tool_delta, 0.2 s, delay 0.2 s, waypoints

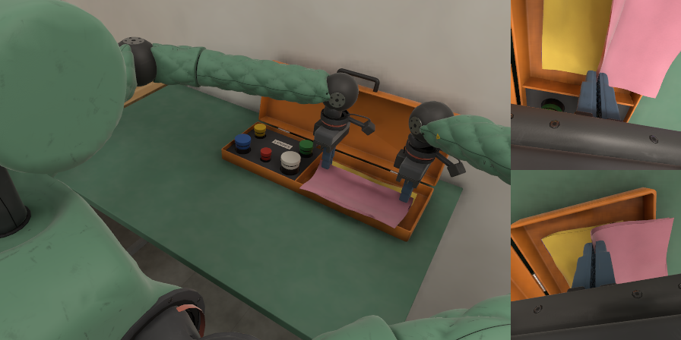R 371 648 710, -1 100 0, -58 0 -82, 2. L 198 646 834, -1 100 -1, -57 -1 -82, 2. Camera 714, 1 63 78, 100 -1 0

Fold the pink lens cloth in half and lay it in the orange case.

R503461520500501497499 L499464525502501497499
